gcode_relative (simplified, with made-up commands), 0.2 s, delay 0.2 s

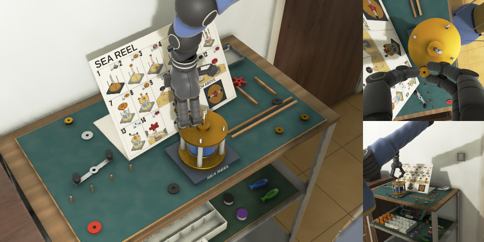R 665 -16 159, 0 0 -100, -88 48 0, 12, tips 0 -20 158, 15 15 160, -15 15 160. Base. Camera 54 594 1039, 49 -49 -72, -70 -72 1

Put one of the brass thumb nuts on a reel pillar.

G91 G1 X-0.2 Y0.0 Z-0.4 A0.0 B0.0 C0.0 S0.0
M100 (base) 0.0 0.1 0.0
